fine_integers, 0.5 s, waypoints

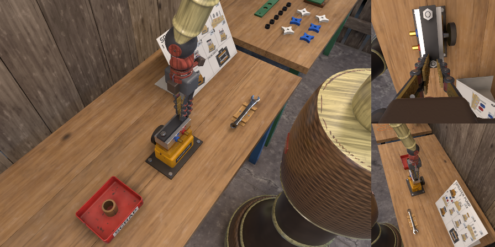R 541 -53 197, 1 0 -100, 92 -39 1, 16. Camera 354 503 902, 18 -58 -80, -96 -29 0
54063,-5256,19656,26114,17301,111,1632

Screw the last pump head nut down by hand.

53924,-5313,19590,31410,-597,90,1071
